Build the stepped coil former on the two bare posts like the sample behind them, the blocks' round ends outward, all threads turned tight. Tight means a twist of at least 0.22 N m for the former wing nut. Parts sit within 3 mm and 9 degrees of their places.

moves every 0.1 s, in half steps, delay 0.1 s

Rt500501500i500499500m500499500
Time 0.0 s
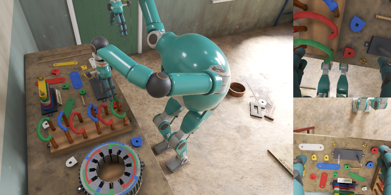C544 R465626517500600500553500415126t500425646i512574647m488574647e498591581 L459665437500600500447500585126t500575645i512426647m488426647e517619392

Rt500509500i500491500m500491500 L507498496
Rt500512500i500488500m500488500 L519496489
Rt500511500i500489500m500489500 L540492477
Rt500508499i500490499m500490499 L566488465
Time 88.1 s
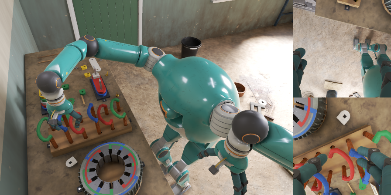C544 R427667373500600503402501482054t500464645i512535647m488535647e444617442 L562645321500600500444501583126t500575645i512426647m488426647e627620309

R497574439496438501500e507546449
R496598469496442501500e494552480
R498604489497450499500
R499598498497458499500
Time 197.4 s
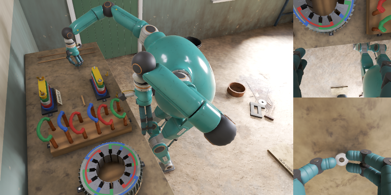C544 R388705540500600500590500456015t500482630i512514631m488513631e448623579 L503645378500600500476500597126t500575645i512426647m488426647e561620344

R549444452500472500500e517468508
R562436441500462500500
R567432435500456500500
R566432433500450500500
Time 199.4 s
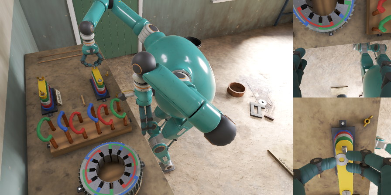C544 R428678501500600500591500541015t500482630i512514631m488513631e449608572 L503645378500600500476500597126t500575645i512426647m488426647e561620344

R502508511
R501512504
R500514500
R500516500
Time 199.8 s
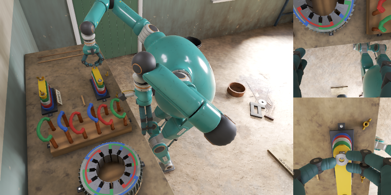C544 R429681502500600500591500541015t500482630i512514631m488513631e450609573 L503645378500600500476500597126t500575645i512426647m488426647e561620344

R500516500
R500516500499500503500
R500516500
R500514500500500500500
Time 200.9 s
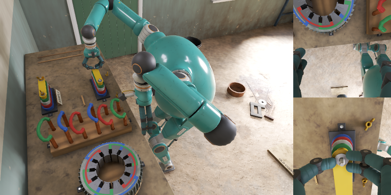C544 R429685502499600500591501541015t500482630i512514631m488513631e449611573 L503645378500600500476500597126t500575645i512426647m488426647e561620344

Rt500495500i500505500m500505500
R500498500i500507500m500507500
R500488500t500497500i500505500
R500476500t500499500
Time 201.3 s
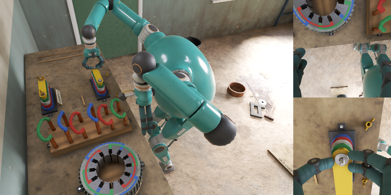C544 R429684502499600500591501541025t500477630i512520631m488519631e449611573 L503645378500600500476500597126t500575645i512426647m488426647e561620344

R501458502
R503448505t500501500
R512458518500506500500
R520478533500514500500
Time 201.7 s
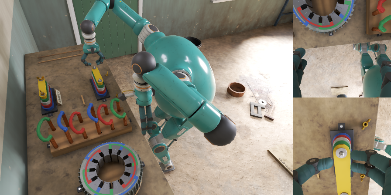C544 R429676503499600499591501541027t500477630i512521631m488521631e452608576 L503645378500600500476500597126t500575645i512426647m488426647e561620344

R524512539500526500500e526504535
R524544539502536499500e521514534
R526570542502550499500e519522535
R530584547499560498500e523530538
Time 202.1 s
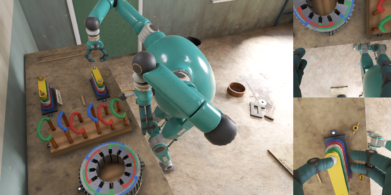C544 R434680511499600500598501520027t500478630i512521631m488522631e457611583 L503645378500600500476500597126t500575645i512426647m488426647e561620344

R528578544499554498500
R524568539500542500500
R516548528500526500500
R510528515500514500500
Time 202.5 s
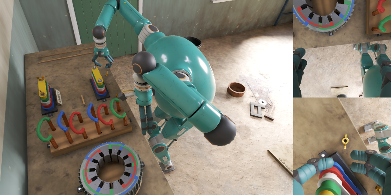C544 R440696520500600500599500484027t500478630i512521631m488522631e461617590 L503645378500600500476500597126t500575645i512426647m488426647e561620344

R504512507
R501504502
hold
hold
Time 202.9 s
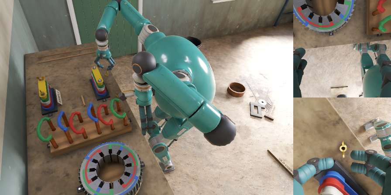C544 R441699522500600500598500480027t500478630i512521631m488522631e461618591 L503645378500600500476500597126t500575645i512426647m488426647e561620344

R500510500t500501500i500499500m500499500
R500522500
R502536499
R502546499
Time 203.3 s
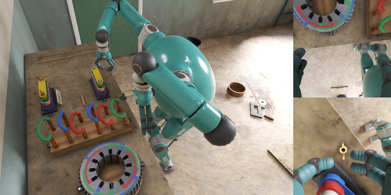C544 R441703522500600500598500480025t500478630i512521631m488521631e460619590 L503645378500600500476500597126t500575645i512426647m488426647e561620344

R502546499
R500540500
R500530500
R500522500
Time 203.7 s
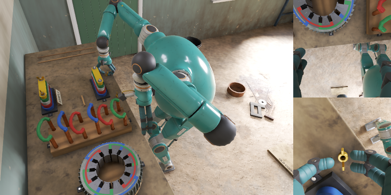C544 R442712522500600500598500480025t500478630i512520631m488521631e457621588 L503645378500600500476500597126t500575645i512426647m488426647e561620344

R500512500
hold
hold
R500502500t500504500i500496500m500496500
Ri500495500m500495500
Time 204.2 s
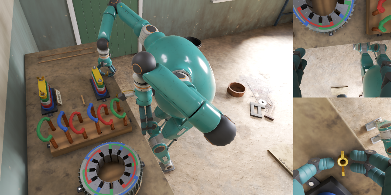C544 R442713522500600500598500480025t500479630i512520631m488520631e456622588 L503645378500600500476500597126t500575645i512426647m488426647e561620344

Rt500504500i500495500m500495500
Rt500503500i500495500m500495500
Rt500503500i500495500m500495500
R500502500t500503500i500495500m500495500
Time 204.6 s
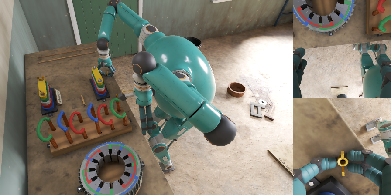C544 R442713522500600500598500480014t500483630i512514631m488515631e456622588 L503645378500600500476500597126t500575645i512426647m488426647e561620344

Rt500503500i500495500m500495500
Rt500498500i500501500m500495500
Ri500501500m500495500
Rt500501499i500499499m500499499
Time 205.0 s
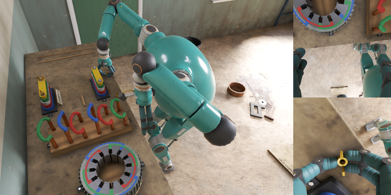C544 R442713522500600500598500480011t500483630i512512631m488510631e456622588 L503645378500600500476500597126t500575645i512426647m488426647e561620344

Rt500504498i500497499
Rt500506497i500495498m500498498
R500490500t500506498i500495498m500497498e504490502
R500476500e508486502
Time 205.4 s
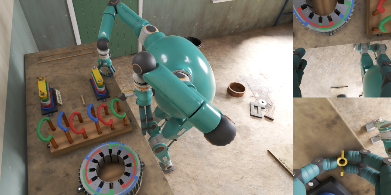C544 R442713522500600500598500480009t500485629i512512630m488509630e456621588 L503645378500600500476500597126t500575645i512426647m488426647e561620344

R500462500500496500500i500494498
R501454502500488500500
R500448500500460500500i500493497m500497499
R500448500500430500500
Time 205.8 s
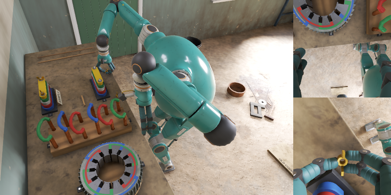C544 R442705522500600500599500488008t500486629i512512631m488508630e460619590 L503645378500600500476500597126t500575645i512426647m488426647e561620344

R500450500500416500500
R500456500500414500500
R500460500500412500500e510488500
R500464500500412500500
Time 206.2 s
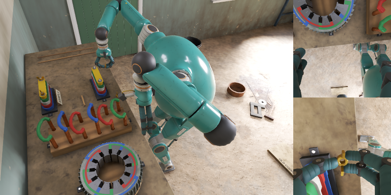C544 R442694522500600499588500547008t500486629i512512631m488508630e463617592 L503645378500600500476500597126t500575645i512426647m488426647e561620344

R500464500500412500500
R500466500500412500500
R500468500501412502500
R500468500501412502500
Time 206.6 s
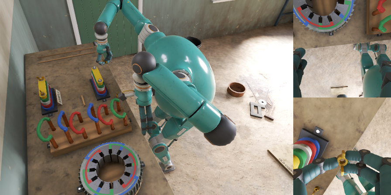C544 R441687522500600499542501591008t500486629i512512631m488508630e464616593 L503645378500600500476500597126t500575645i512426647m488426647e561620344

R500468500500412500500
R500468500500412500500e507488500
R500468500500412500500
R500468500502412499500
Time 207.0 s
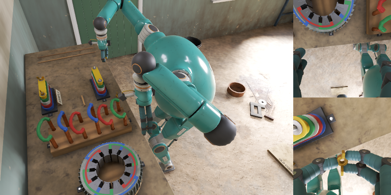C544 R441680522500600499478501597008t500486629i512512631m488508630e466614593 L503645378500600500476500597126t500575645i512426647m488426647e561620344

R497472495502414499500
R490474490500412500500
R484480484500412500500
R480488477500412500500i500493495m500498499e480488477
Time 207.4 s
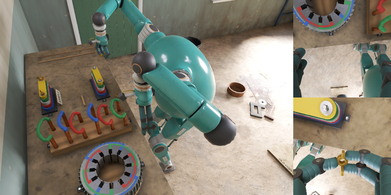C544 R440674520500600500423500564008t500486629i512512631m488508630e464613591 L503645378500600500476500597126t500575645i512426647m488426647e561620344

R475498474500412500500e475486471
R474504472500412500500
R473514470500412500500
R474522472498416501500
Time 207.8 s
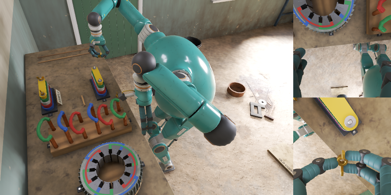C544 R435673514501600500400501505008t500486629i512512631m488508630e458612585 L503645378500600500476500597126t500575645i512426647m488426647e561620344

R476522475498430501500
R481520479498450501500
R489512488500474500500
hold
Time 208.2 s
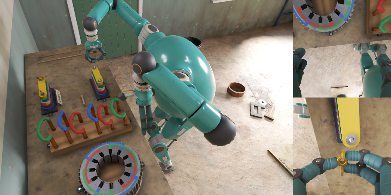C544 R430678510501600500408500460008t500486629i512512631m488508630e453613581 L503645378500600500476500597126t500575645i512426647m488426647e561620344

hold
hold
R497502488498500504500e498492494
R495504475496498508500
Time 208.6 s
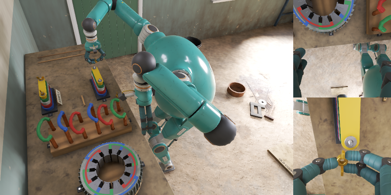C544 R430678509500600500409500459008t500486629i512512631m488508630e453613580 L503645378500600500476500597126t500575645i512426647m488426647e561620344

R494504470494498509500
R493506471493500507500i500492495m500499500
R495508482
R498510494
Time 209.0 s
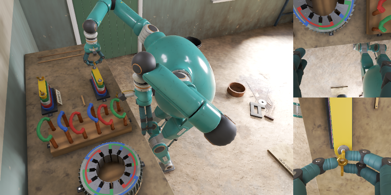C544 R428679503494600496409493458008t500486629i512512631m488508630e451612577 L503645378500600500476500597126t500575645i512426647m488426647e561620344

R500512500
R501514502498500501500
R500514500
R498512501
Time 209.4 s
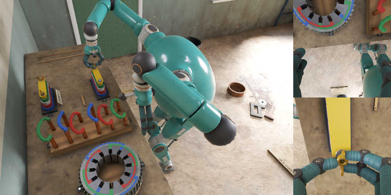C544 R428682503494600495409492458008t500486629i512512631m488508630e451614578 L503645378500600500476500597126t500575645i512426647m488426647e561620344

hold
R500502500
hold
hold
R500500500502542496500t500506497i500491494m500497499
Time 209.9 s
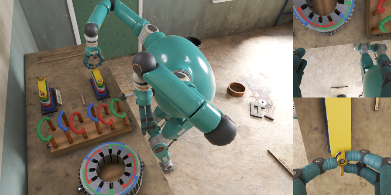C544 R428683503494600495409492459008t500486629i512512630m488508630e450614578 L503645378500600500476500597126t500575645i512426647m488426647e561620344

R500500500503584493500i500490494e493488483
R499500498503600493500
R501498497501600494500
R501498497500604493500e498490489
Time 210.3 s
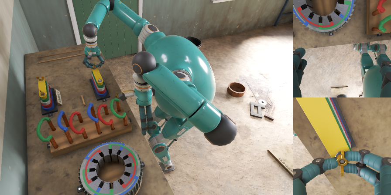C544 R429683503497600500401497514008t500485629i512512630m488508630e449612575 L503645378500600500476500597126t500575645i512426647m488426647e561620344

R498498497498602494500
R498498497498602497500
R499498498499602498500e503490498
R499498498499604498500
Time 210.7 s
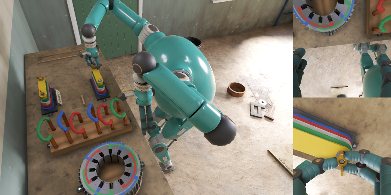C544 R429683503500600500438500578008t500485629i512512630m488508630e449610573 L503645378500600500476500597126t500575645i512426647m488426647e561620344

R498498497500596500500
R497498499500560500500
R497498499498522501500
hold
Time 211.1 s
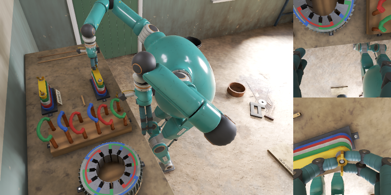C544 R429683502500600500488500599008t500485629i512512630m488508631e449609573 L503645378500600500476500597126t500575645i512426647m488426647e561620344

hold
R497496499t500505498i500493496m500498499
Rt500502500i500497499m500499500
Rt500499500i500501500m500501500
R497496499t500498500i500502500m500502500
R497494499t500497499i500504499m500504499
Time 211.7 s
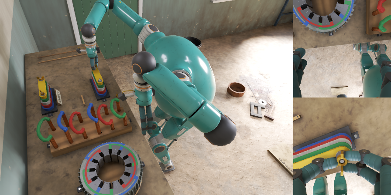C544 R429683502500600500489500599010t500484630i512513631m488509631e450609573 L503645378500600500476500597126t500575645i512426647m488426647e561620344

R497494499t500496499i500505499m500505499
R498494504t500489501i500512500m500517499
R497494507t500484502i500518503m500526501
R488494508502494499500t500483509i500520512m500524511
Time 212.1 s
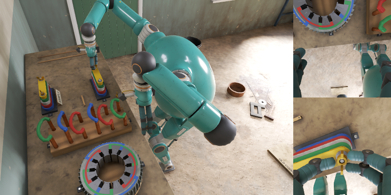C544 R428682503500600499489501599027t500476630i512521630m488519630e450609574 L503645378500600500476500597126t500575645i512426647m488426647e561620344

R477494509502490499500t500485511i500514510m500515510
R473498514500488500500i500509508m500506508e503500505
R476500519500488500500i500505503m500503504e507500510
R482500524500488500500
